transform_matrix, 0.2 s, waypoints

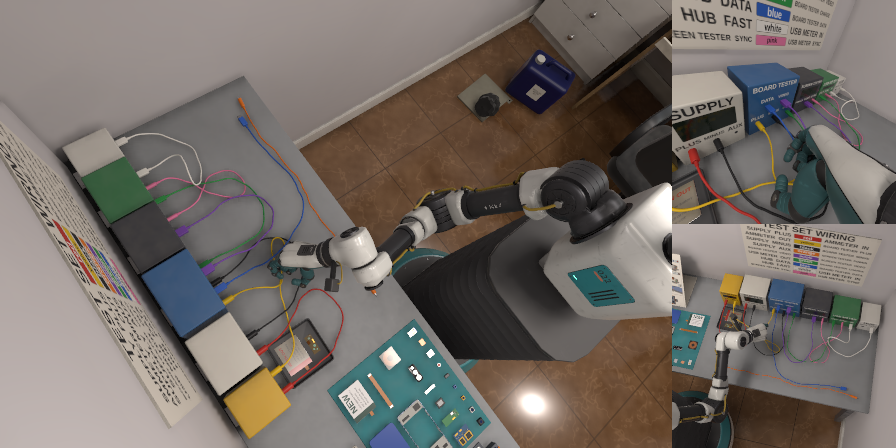R 531 -393 99, 36 22 -91, 52 -85 0, 10, tips 17 29 106, 18 64 108, 7 44 73, -10 40 64, -22 40 59. Base. Camera 691 -297 1118, -32 -13 -94, -79 59 18
matrix: 0.773 0.523 0.359 0.531 0.477 -0.852 0.217 -0.393 0.419 0.004 -0.908 0.099; gripper: 0.010; thumb: 0.017 0.029 0.106; index: 0.018 0.064 0.108; middle: 0.007 0.044 0.073; ring: -0.010 0.040 0.064; little: -0.022 0.040 0.059
base: 0.000 0.000 0.000

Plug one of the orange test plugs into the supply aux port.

matrix: 0.677 0.663 0.319 0.500 0.600 -0.748 0.284 -0.373 0.427 -0.001 -0.904 0.092; index: 0.018 0.064 0.107; ring: -0.010 0.040 0.066; little: -0.021 0.039 0.060
